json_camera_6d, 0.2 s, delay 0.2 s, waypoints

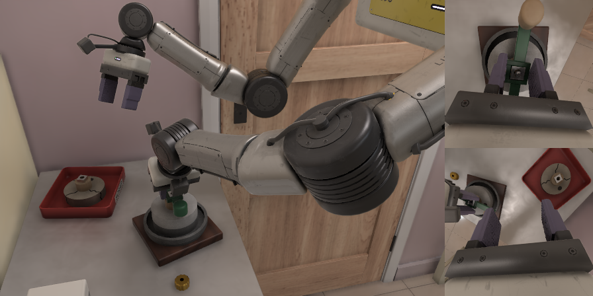R -231 -105 825, -25 96 11, -83 -27 48, 62. L -109 85 808, -18 53 83, 93 -19 32, 34. Base. Camera 611, 0 -86 -51
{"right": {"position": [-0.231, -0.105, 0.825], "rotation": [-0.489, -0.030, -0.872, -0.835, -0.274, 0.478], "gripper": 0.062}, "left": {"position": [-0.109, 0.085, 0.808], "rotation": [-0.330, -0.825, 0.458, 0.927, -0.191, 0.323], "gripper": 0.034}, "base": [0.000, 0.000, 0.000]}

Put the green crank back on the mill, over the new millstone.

{"right": {"position": [-0.230, -0.105, 0.825], "rotation": [-0.489, -0.030, -0.872, -0.835, -0.274, 0.478], "gripper": 0.062}, "left": {"position": [-0.109, 0.085, 0.808], "rotation": [-0.337, -0.823, 0.457, 0.923, -0.194, 0.332], "gripper": 0.047}, "base": [-0.001, 0.000, 0.000]}
